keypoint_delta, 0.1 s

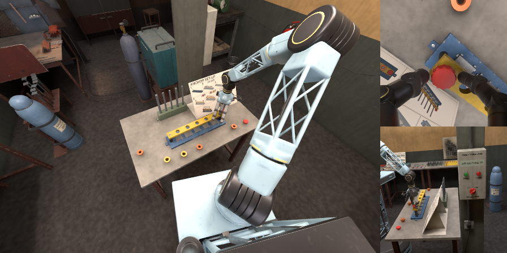R 240 792 717, 0 100 0, -40 0 -91, 45, tips 0 -35 175, 30 125 157, 0 33 178, -30 124 157. Camera 929, 0 82 58, 100 0 0

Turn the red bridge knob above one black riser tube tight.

R500501500497500493503500508t500505501i500500500m500494500r500500500
